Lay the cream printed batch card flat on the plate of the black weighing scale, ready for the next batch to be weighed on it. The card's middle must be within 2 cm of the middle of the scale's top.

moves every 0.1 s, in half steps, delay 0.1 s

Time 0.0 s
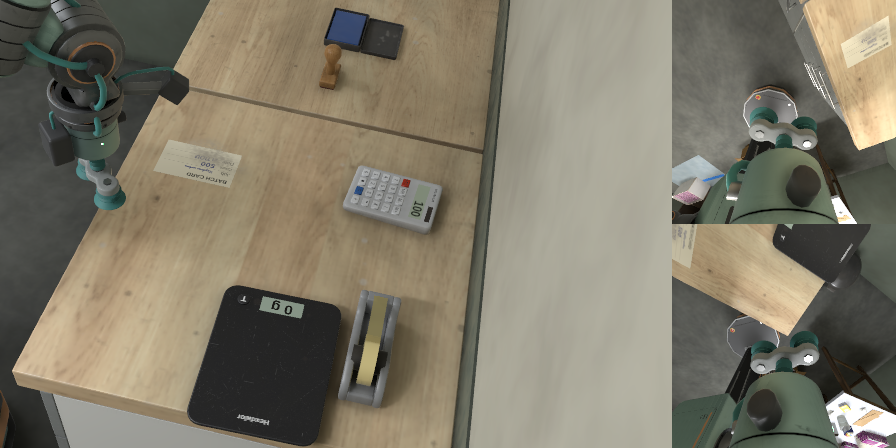C549 R453664396501600500556499417040e383596417 L408673501501600500556500417040e333604507

hold
R502506515500496500500
R505516538500490500500
R511526565500484500500
R515534583500482500500
R517540591500482500500
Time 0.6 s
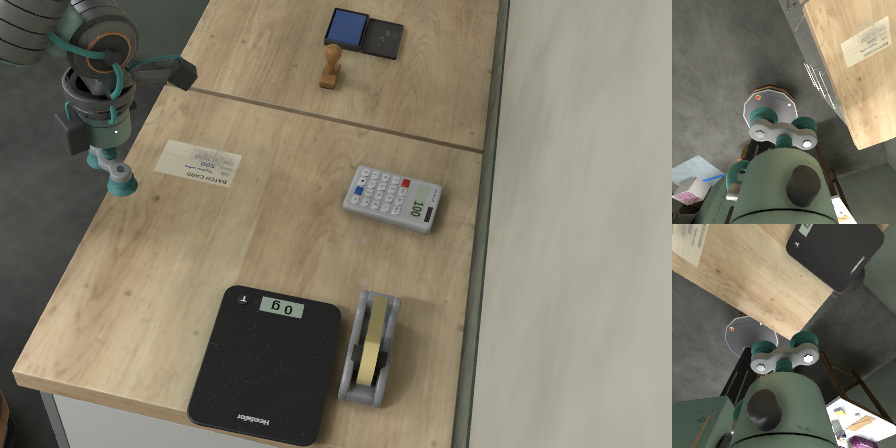C549 R455669406501600500563499422040e384597421 L408673501501600500556500417040e333604507

R516542594500480500500
R515544592502480499500
R517546591502482499500
R516548590500482500500
R516552590503482501500
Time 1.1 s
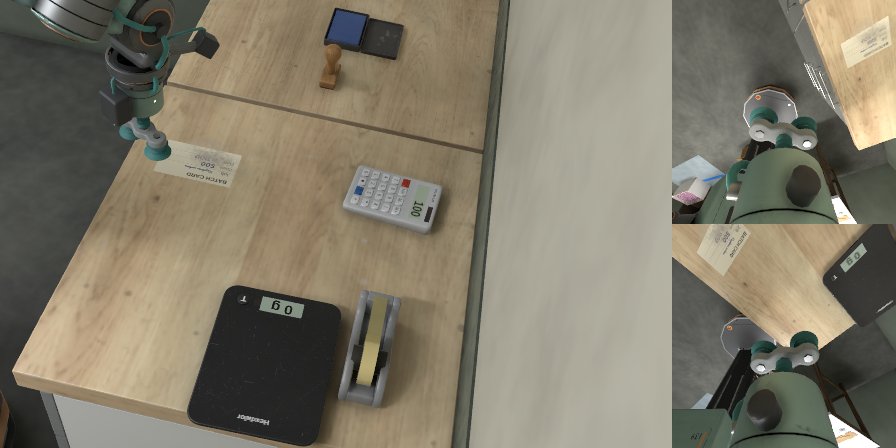C549 R460681432501600499576499435040e388605430 L408673501501600500556500417040e333604507

R517554587503482501500
R516556585502480499500
R515558583502480499500
R514562582502480499500
R514566577502482499500
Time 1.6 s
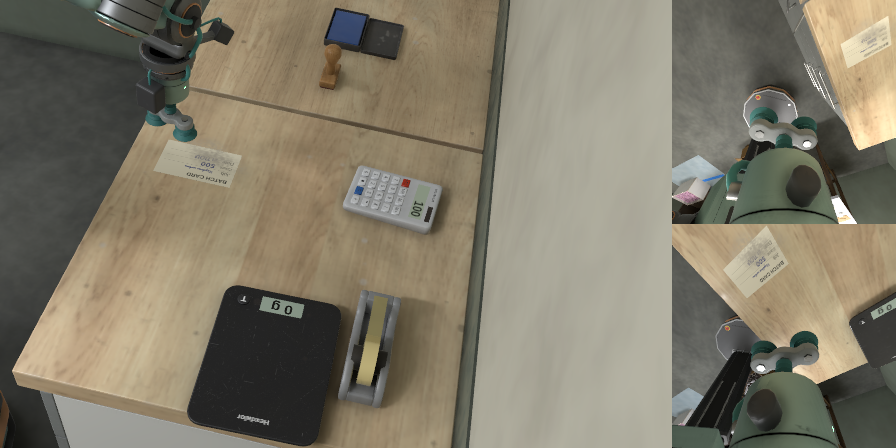C549 R464696455500600500586500449040e395616438 L408673501501600500556500417040e333604507

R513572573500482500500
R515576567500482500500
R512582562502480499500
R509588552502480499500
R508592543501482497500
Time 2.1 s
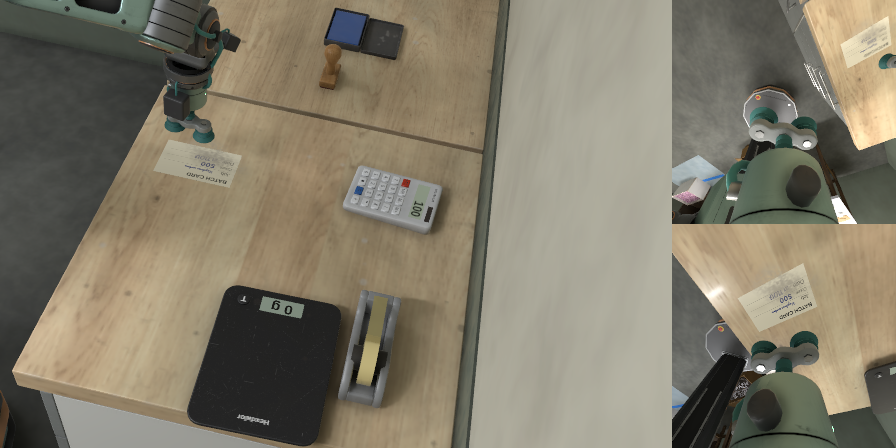C549 R467716474499600500594501466040e404633445 L408673501501600500556500417040e333604507

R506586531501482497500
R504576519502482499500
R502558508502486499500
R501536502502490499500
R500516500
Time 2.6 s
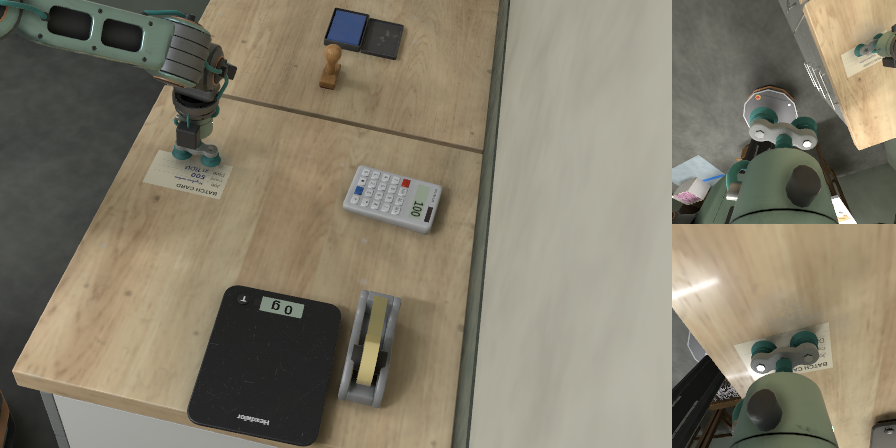C549 R468736480500600500598500480040e408649449 L408673501501600500556500417040e333604507

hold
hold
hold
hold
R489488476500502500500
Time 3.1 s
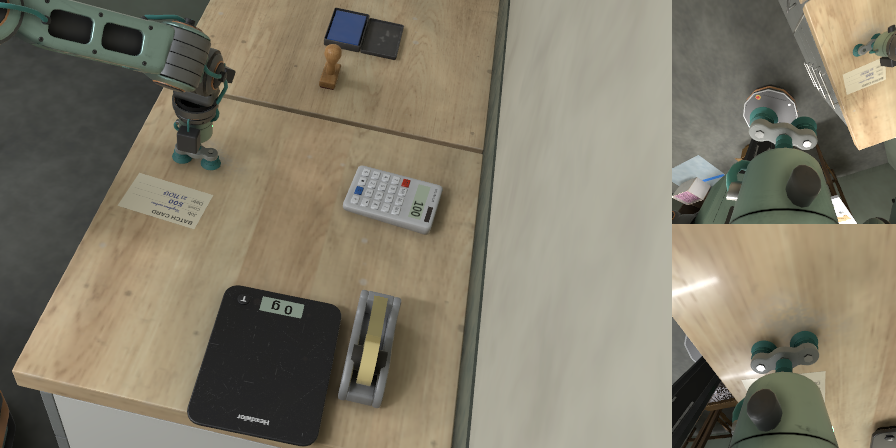C549 R468737480500600501598500481040e409650449 L408673501501600500556500417040e333604507

R478478453497504499500e469466518
R471484441497506499500
R471500441500506500500
R481512458500504500500e488482502
R491518480498502501500e500490496
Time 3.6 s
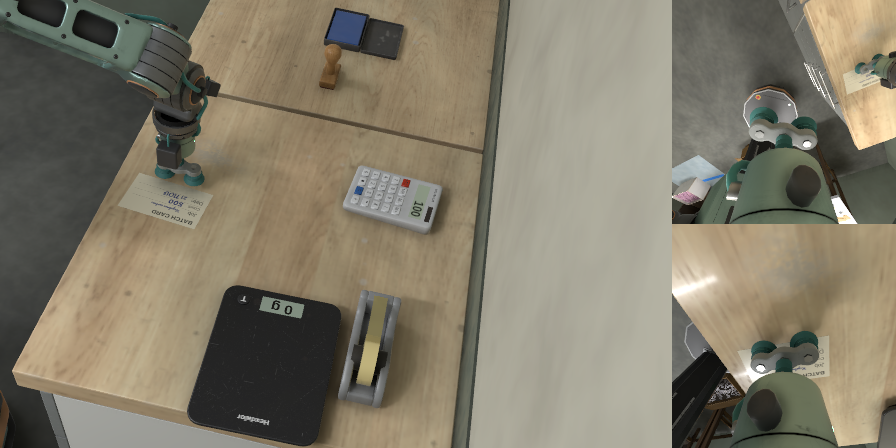C549 R463735468501600500597499477040e402643453 L408673501501600500556500417040e333604507

R496512493498502501500e503500498
Re501502502
L498500501
hold
R501500497
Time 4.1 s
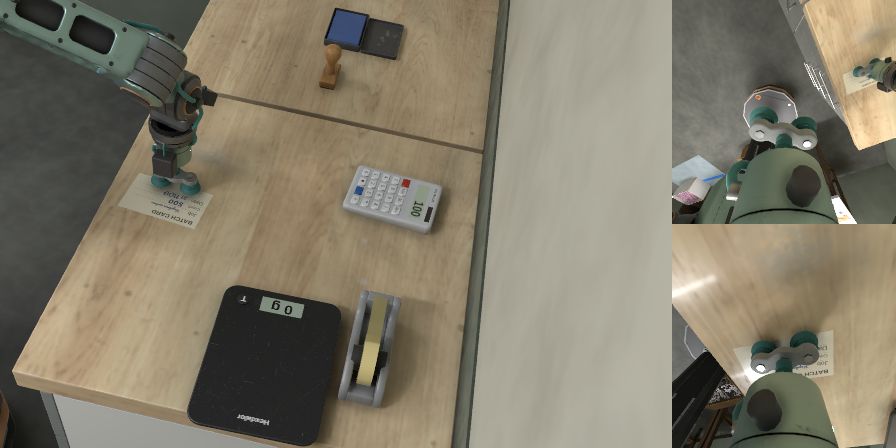C549 R462737466500600500597500476040e402642453 L408673501501600500556500417040e333604507

R496494489500502500500e501486493
R490488478500504500500e498470488
R486492471500506500500e498468485
R485500469500506500500e501476486
R490508478e503486489
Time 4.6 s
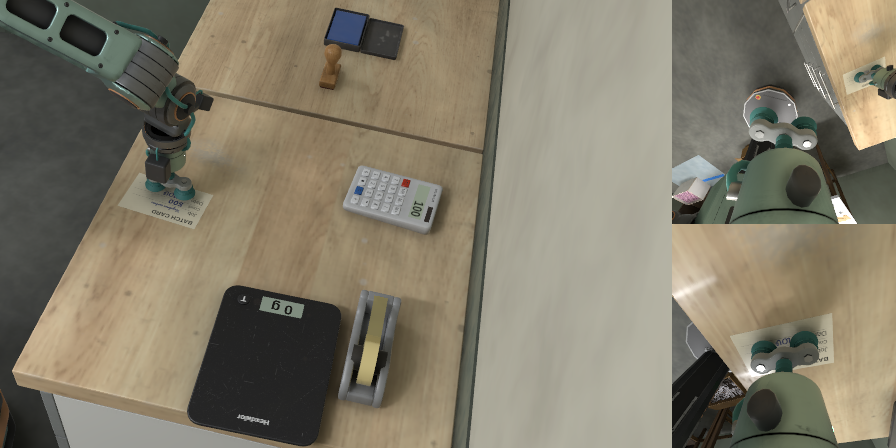C549 R460736461500600500596500473040e401637450 L408673501501600500556500417040e333604507

R497508490500502500500e505494493
R499506498
hold
hold
hold
R499508498
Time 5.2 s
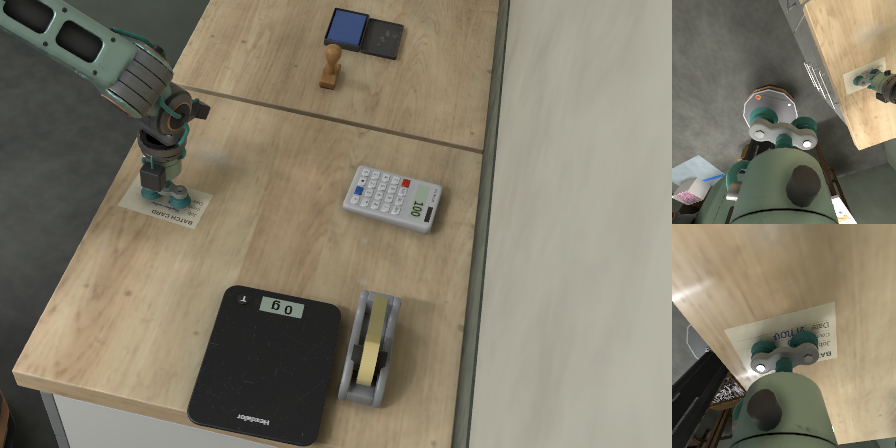C549 R459738459500600500596500472040e402636449 L408673501501600500556500417040e333604507

R499518498
R500518500
R500510500
R500506500
hold
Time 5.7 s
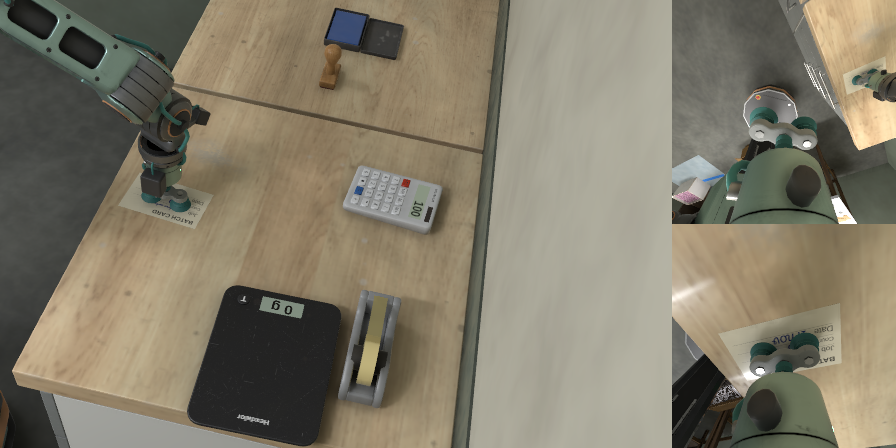C549 R459741459500600500596500472040e403637449 L408673501501600500556500417040e333604507

hold
R500502500501500502460
hold
hold
hold
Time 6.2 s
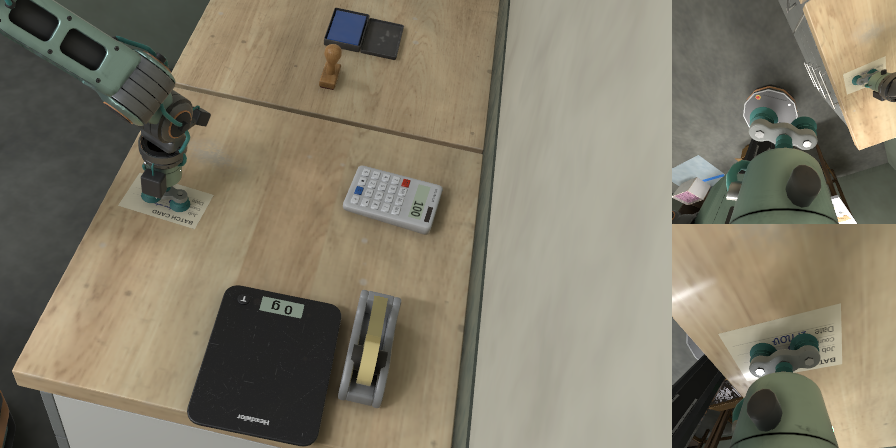C549 R459741459500600500596501472000e403638449 L408673501501600500556500417040e333604507

hold
hold
R500498500
R500480500e497480490
R500458500e493462483
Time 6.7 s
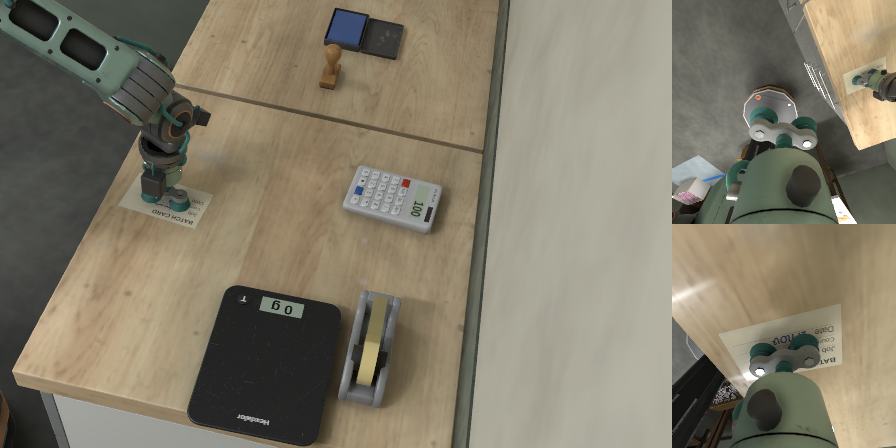C549 R459740459499600500596501472000e403638449 L408673501501600500556500417040e333604507

R500442500e487456482
R500438500e485460486
R498460501e491476492
Re496492497
hold
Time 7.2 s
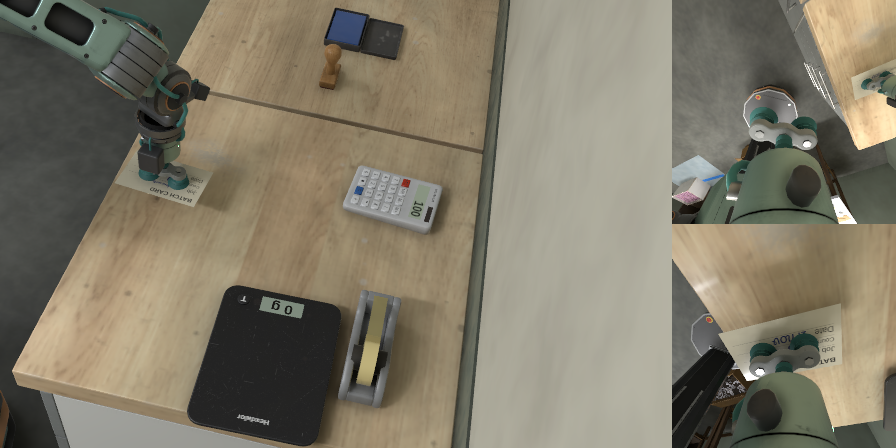C549 R459728459500600500596500472000e400628445 L408673501501600500556500417040e333604507

hold
R515496478
R530492451499498498500
R542492428500496500500
R551492416500496500500
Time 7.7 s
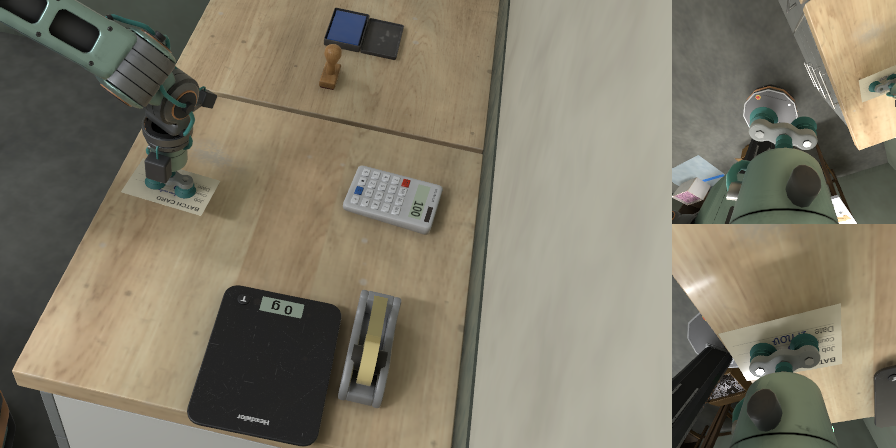C549 R463727452500600500596500473000e402628443 L408673501501600500556499417040e333604507

R555494410500496500500
R556494409499496498500
R555494410499496498500
R555496410499496498500
R554500408499496498500
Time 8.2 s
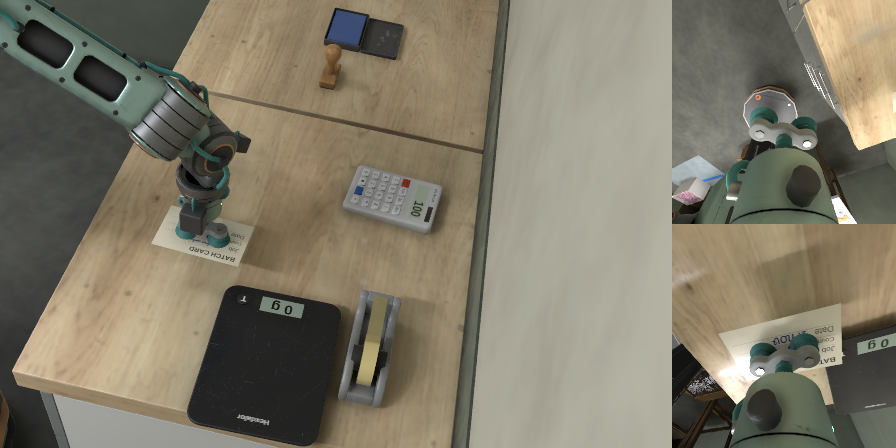C549 R478726428500600500597500476000e414630430 L408673501501600500556499417040e333604507

R555502407500496500500
R556504409500496500500
R555508410499496498500
R555512410499496498500
R552516413
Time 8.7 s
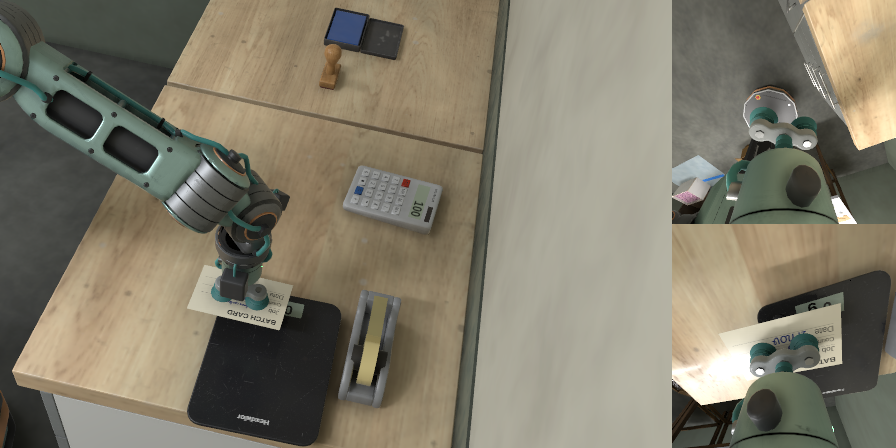C549 R493727403500600500598500480000e426636412 L408673501501600500556500417040e333604507

R543522425499496498500
R534528442
R520526466
R508520486500498500500
hold
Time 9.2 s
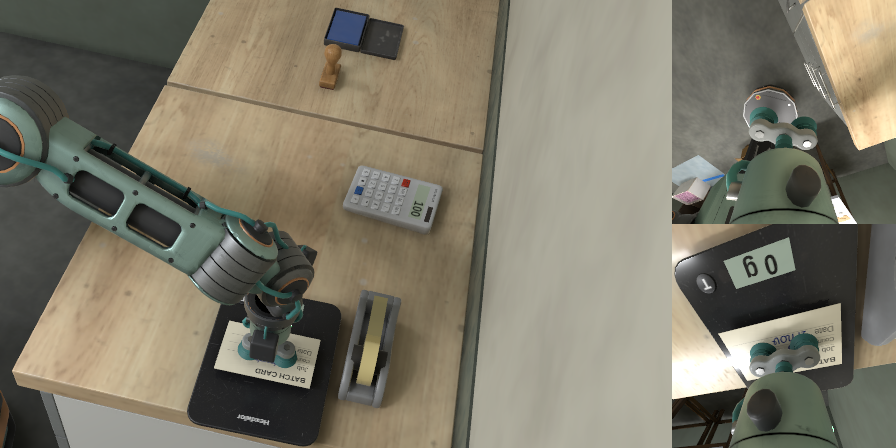C549 R503733388500600499599500483000e433648397 L408673501501600500556500417040e333604507

hold
hold
hold
R500508500502500499500
R500516500
R500514500
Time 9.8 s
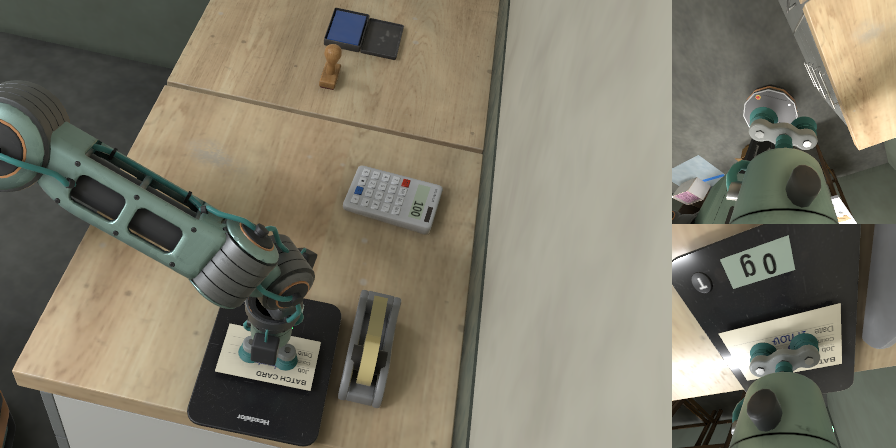C549 R503734388500600500599500484000e434650396 L408673501501600500556500417040e333604507

R500508500500500500530
hold
hold
hold
hold
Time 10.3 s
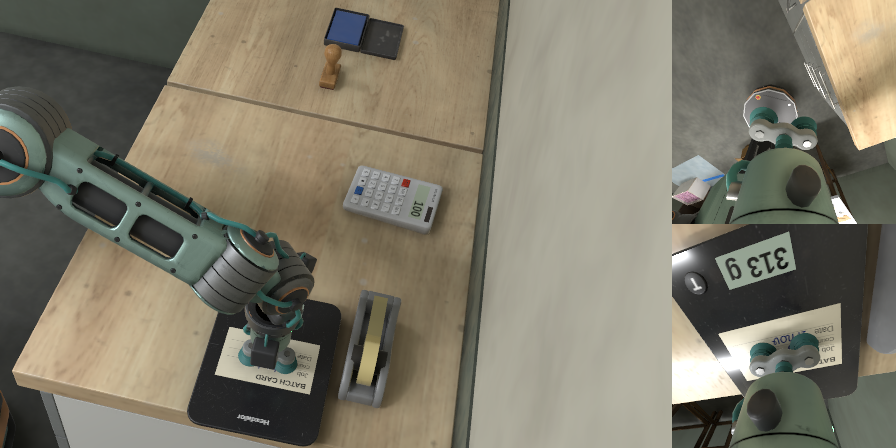C549 R503736388500600500599500484040e434651395 L408673501501600500556500417040e333604507

hold
hold
R498490501
R500472500
R504442495
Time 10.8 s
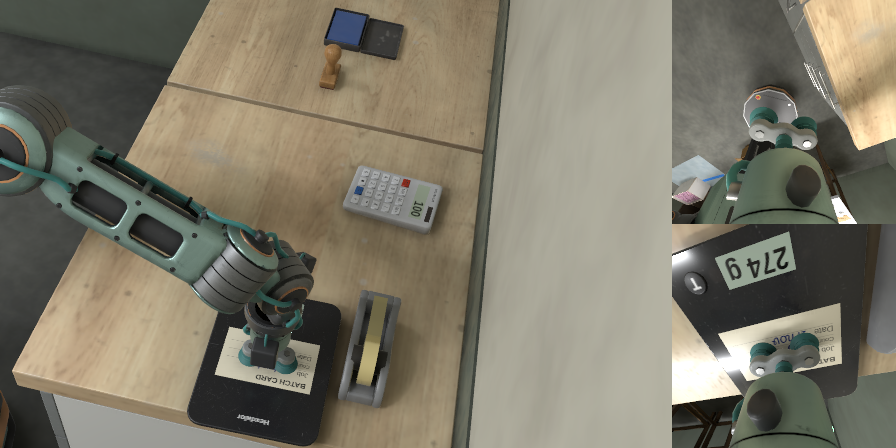C549 R503736388500600500599500483040e434650396 L408673501501600500556500417040e333604507

R507416487
R514404476
R521404468
R527420462
R527440462
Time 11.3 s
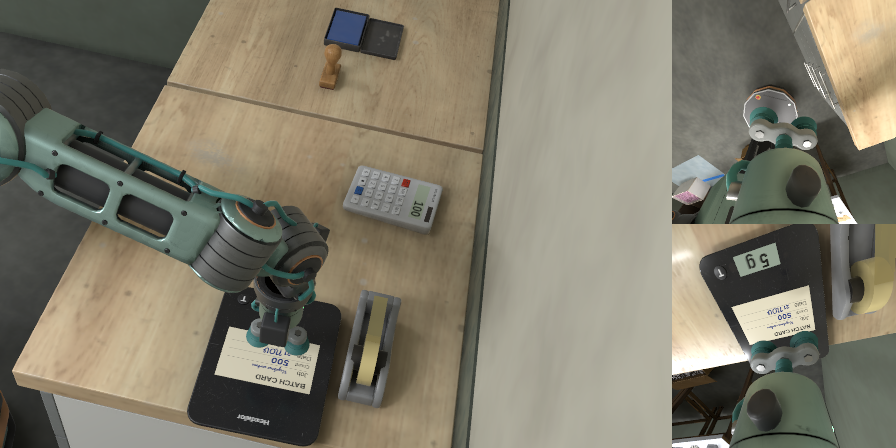C549 R506714383500600500599500484040e431641389 L408673501501600500556499417040e333604507

R516468475
R504490491
hold
hold
hold
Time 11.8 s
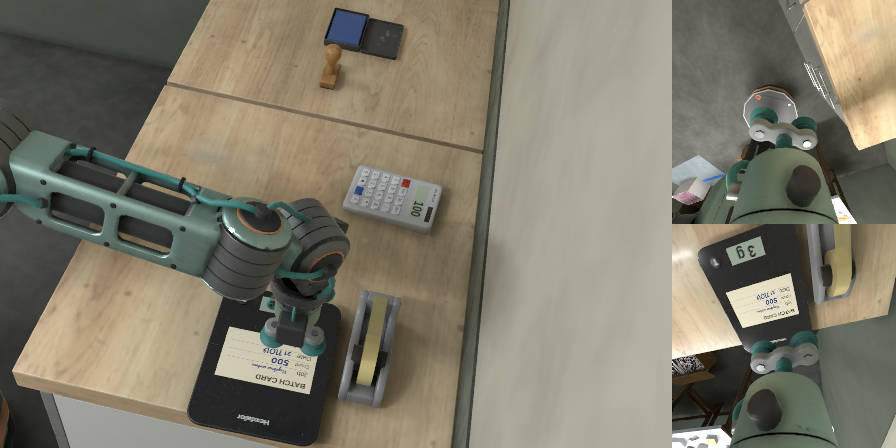C549 R509706378500600500599500483040e432643381 L408673501501600500556500417040e333604507

hold
hold
hold
hold
hold
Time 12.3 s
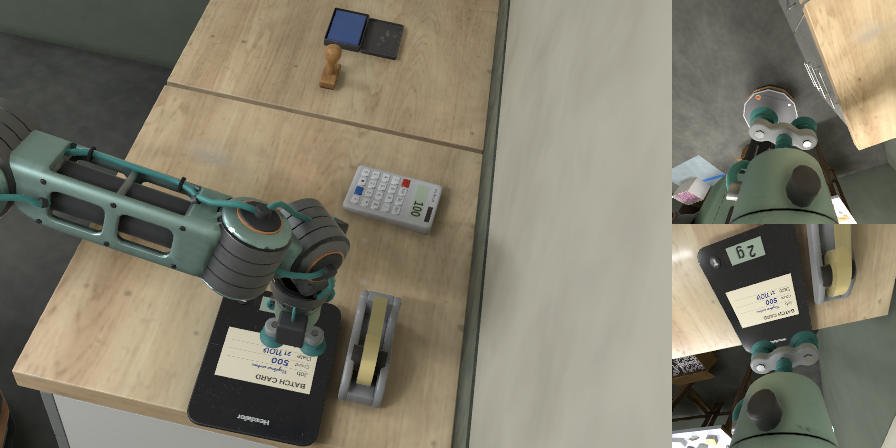C549 R509706378500600500599500483040e432643381 L408673501501600500556500417040e333604507

hold
hold
hold
hold
hold
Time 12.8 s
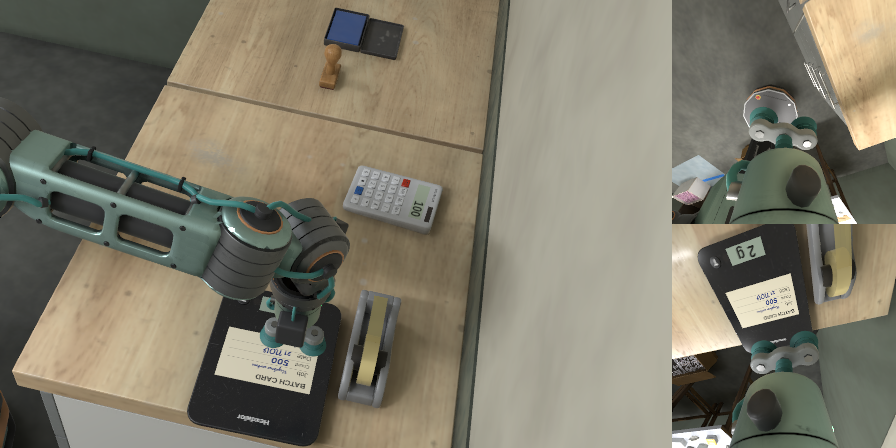C549 R509706378500600500599500483040e432643381 L408673501501600500556500417040e333604507

hold
hold
hold
hold
hold
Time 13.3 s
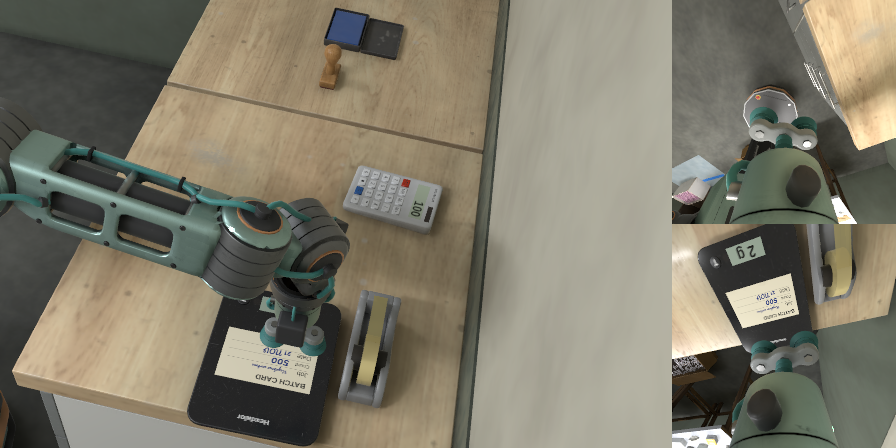C549 R509706378500600500599500483040e432643381 L408673501501600500556500417040e333604507

done
